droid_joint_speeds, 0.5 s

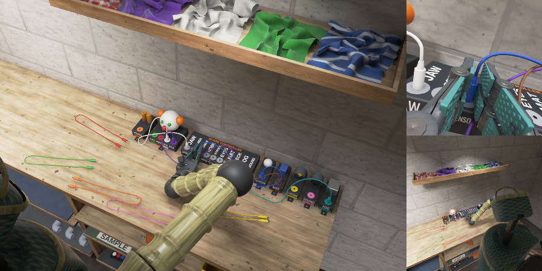R joints 94 24 38 96 -12 83 142, 913 -162 913, 99 -11 0, -11 -99 0, 12. Torso joints 737. Camera -117 -545 2249, 63 22 -75, 33 -95 0

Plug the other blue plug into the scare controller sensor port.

[0.00, 0.00, 0.00, 0.00, 0.00, -0.01, 0.00, 0.78, 0.001]
